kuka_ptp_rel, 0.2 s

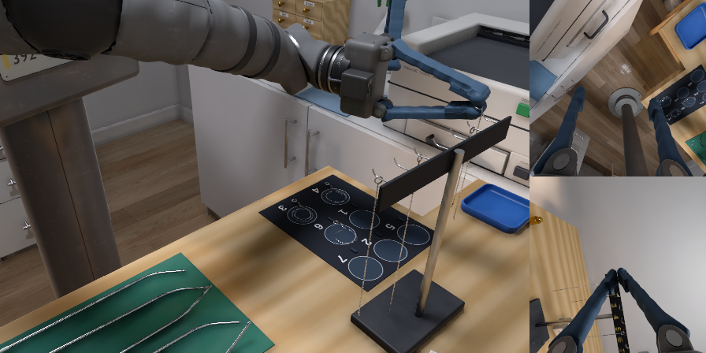R joints 98 -13 -115 81 47 -107 59, 673 176 252, 100 2 0, 0 0 100, 0. L joints 89 78 -73 106 143 -133 104, 444 466 189, 0 0 -100, 44 -90 0, 124. Camera 786 -373 477, -51 67 -54, 80 60 -1

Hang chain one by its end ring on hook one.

R: PTP_REL {A1 0.06, A2 0.24, A3 -0.09, A4 0.12, A5 -0.13, A6 0.20, A7 -0.01}
R: GRIP(0.7)
